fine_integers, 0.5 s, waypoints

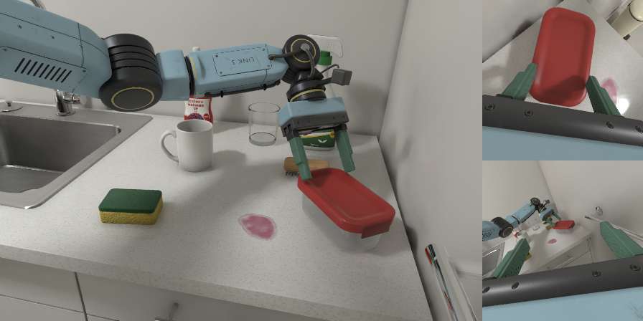R 368 -43 309, 39 92 -7, 91 -40 -11, 110. L 499 542 87, 36 -53 -76, -82 -57 0, 77. Camera 465 -27 375, -18 88 -45, 98 21 2
36777,-4306,30948,-15946,-9286,-13829,11000,49873,54217,8688,23735,-12497,8644,7729

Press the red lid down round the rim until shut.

36803,-4293,30936,-15947,-9284,-13828,11000,49867,54225,6888,23827,-12534,8450,7729
